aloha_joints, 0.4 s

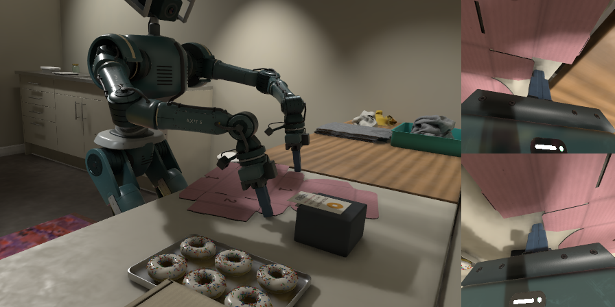R joints 66 36 -64 56 67 -68 5, 656 -320 815, 34 7 -94, -19 98 0, 0. L joints 82 18 -96 69 76 -74 66, 580 86 814, 18 3 -98, -18 98 -1, 0. Torso joints 345. Base. Camera 983 -1088 1157, -48 84 -24, 86 50 5
[1.426, 0.306, -1.674, 1.212, 1.326, -1.299, 1.145, 0.00, 1.160, 0.633, -1.118, 0.978, 1.161, -1.194, 0.088, 0.00, 0.345, 0.000, 0.000, 0.000]

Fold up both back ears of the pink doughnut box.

[1.425, 0.285, -1.671, 1.192, 1.326, -1.302, 1.145, 0.00, 1.156, 0.630, -1.120, 0.996, 1.155, -1.197, 0.108, 0.00, 0.345, 0.000, 0.000, 0.000]
